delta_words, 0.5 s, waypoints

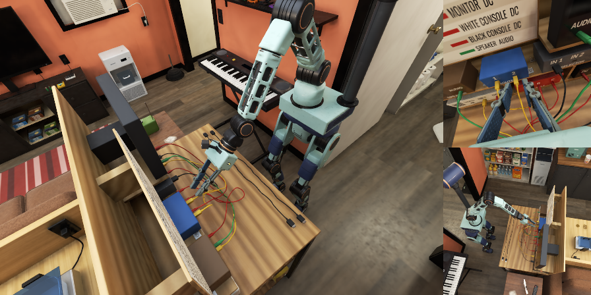R -162 676 413, -63 65 -43, -56 0 83, 29. Base. Camera 889, -8 74 66, 99 11 0

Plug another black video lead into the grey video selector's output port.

R right 75 up 32 away 171 cw 29
